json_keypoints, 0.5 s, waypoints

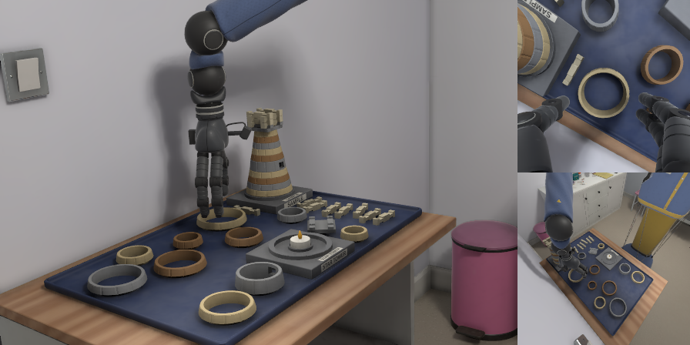R 902 -138 69, 0 0 -100, -48 88 0, 117, tips 0 -70 177, 15 69 179, -15 69 178. Base. Camera -23 945 515, 58 -77 -27, -81 -58 -7
{"arm": {"points": [902.3, -137.5, 188.9, 934.6, -197.9, 69.0, 869.5, -77.6, 68.9], "thumb": [0.0, -70.3, 177.0], "index": [15.2, 68.9, 178.6], "middle": [-15.2, 69.0, 178.3]}, "base": [0.0, 0.0, 0.000]}

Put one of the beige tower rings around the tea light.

{"arm": {"points": [899.1, -141.0, 159.8, 931.5, -201.7, 39.9, 866.2, -80.9, 39.7], "thumb": [0.0, -70.5, 176.9], "index": [15.2, 69.3, 178.5], "middle": [-15.2, 69.4, 178.3]}, "base": [0.2, 0.2, 0.000]}
